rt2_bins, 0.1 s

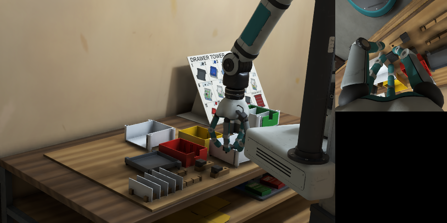R 400 119 909, 0 0 -100, 92 39 0, 54, tips 0 -37 146, 18 -6 152, 20 28 146, -20 28 146, -18 -6 152. Base. Camera -932 890 1447, 89 -37 -28, -37 -93 5

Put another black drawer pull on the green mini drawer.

0 135 121 142 126 127 128 168 128 128 128 128 128 128 128 128 128 128 128 128 128 128 128 128 128 128
